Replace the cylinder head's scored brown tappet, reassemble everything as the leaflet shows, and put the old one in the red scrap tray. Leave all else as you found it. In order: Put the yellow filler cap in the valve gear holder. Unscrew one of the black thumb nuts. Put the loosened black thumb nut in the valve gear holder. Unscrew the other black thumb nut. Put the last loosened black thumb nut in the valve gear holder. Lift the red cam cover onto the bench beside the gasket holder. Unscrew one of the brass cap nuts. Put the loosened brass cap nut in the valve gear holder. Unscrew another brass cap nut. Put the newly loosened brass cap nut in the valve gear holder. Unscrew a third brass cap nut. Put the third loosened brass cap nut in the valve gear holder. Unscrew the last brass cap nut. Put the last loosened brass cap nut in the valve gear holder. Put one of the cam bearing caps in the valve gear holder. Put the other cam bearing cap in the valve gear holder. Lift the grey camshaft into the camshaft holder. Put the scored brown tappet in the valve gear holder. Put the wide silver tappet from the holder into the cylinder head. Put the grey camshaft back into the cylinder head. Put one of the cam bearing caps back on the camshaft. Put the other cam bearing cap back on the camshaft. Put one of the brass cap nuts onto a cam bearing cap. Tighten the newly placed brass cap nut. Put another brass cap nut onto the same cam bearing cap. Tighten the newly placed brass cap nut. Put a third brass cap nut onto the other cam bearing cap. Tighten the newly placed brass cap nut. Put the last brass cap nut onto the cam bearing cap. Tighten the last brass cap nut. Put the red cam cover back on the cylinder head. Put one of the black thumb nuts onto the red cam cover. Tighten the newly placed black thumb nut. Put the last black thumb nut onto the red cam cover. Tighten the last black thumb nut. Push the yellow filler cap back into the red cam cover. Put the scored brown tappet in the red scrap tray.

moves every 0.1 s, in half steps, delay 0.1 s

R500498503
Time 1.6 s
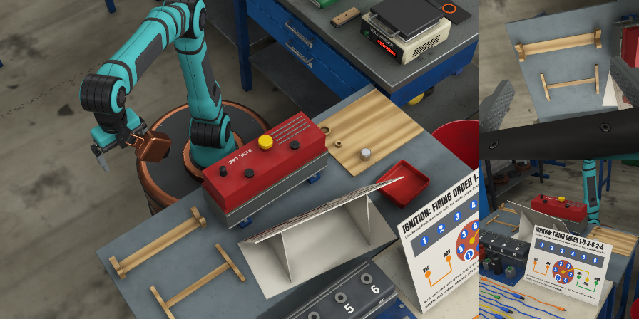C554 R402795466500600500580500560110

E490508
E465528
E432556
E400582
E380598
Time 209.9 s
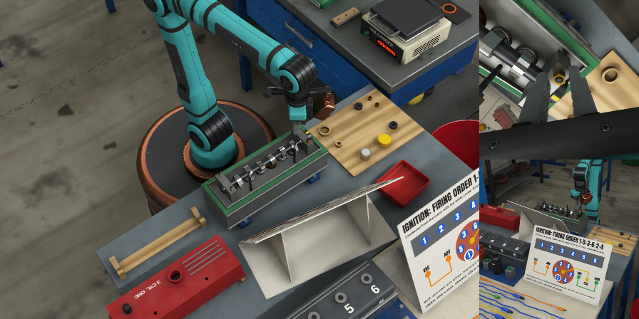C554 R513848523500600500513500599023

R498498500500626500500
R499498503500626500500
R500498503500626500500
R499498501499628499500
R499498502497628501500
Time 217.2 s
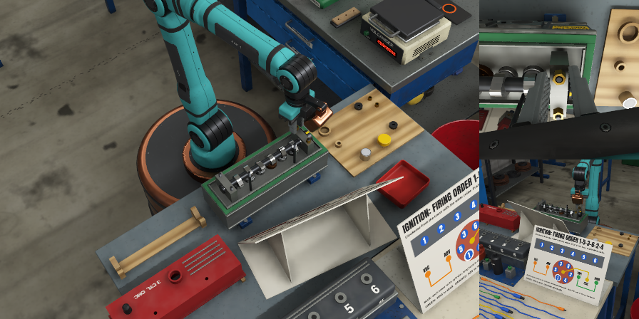C554 R513848523500600500573500568023

R499498502500628500500
R499498502500628500500
R498498502498626502500
R498498502498626502500
R499498502500626500500
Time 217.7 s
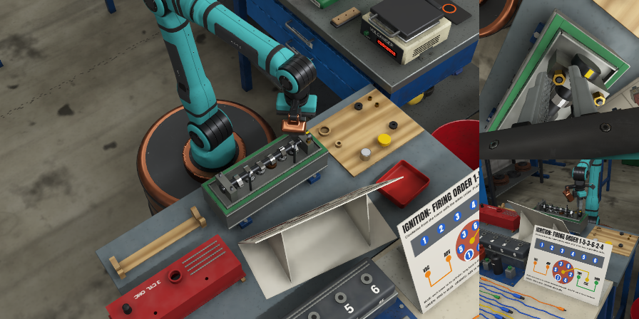C554 R513848523500600500593500464023

R498498501500626500500
R498498501500626500500
R500498500500628500500
R499498502500628500500
R499498502500620500500
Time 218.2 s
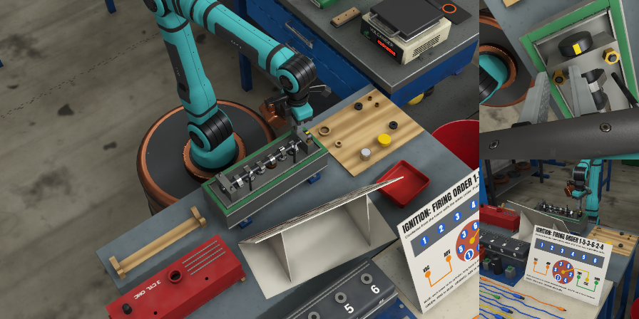C554 R513848523500600500530500405023

R498498502500582500500
hold
R498498500500510500500
R498498501500500500477
hold
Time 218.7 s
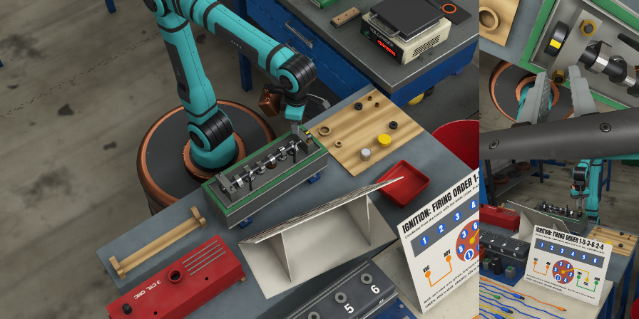C554 R513848523500600500473500404023

hold
R498498501500500500500
R498498501500492500500
R498498501500456500500
R498498501500414500500
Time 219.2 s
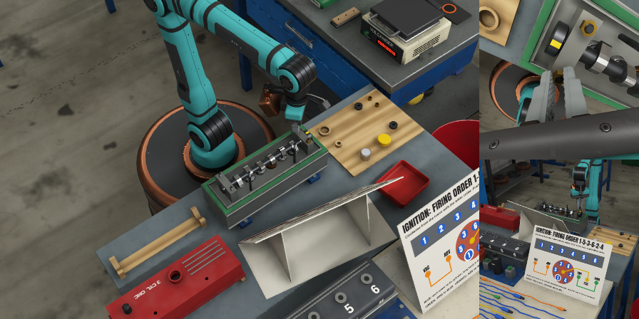C554 R513848523500600500475500403012

R498498500500384500500
R498498500500374500500
R500498502500374500500
R499498502500374500500
R499498502500374500500
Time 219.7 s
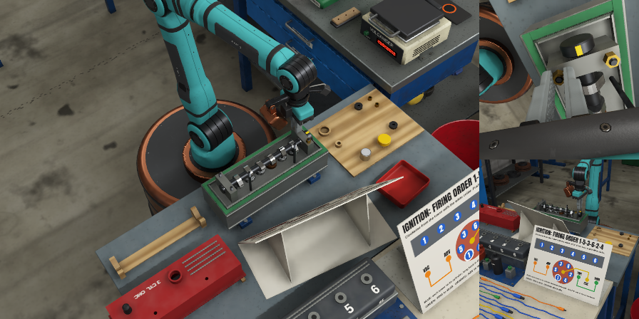C554 R513848523500600500563500422012

R499496501500372500500
R498496501500372500500
R498496501500372500500
R498496500500374500500
R498496502500374500500
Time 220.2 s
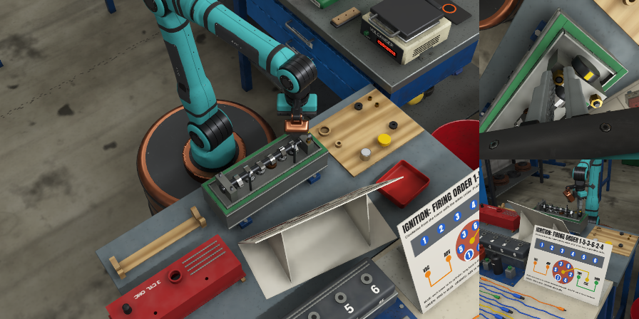C554 R513848523500600500600500502012

R498496502500374500500
R497496501500374500500
R499496502500374500500
R499496501500372500500
R498496501500372500500
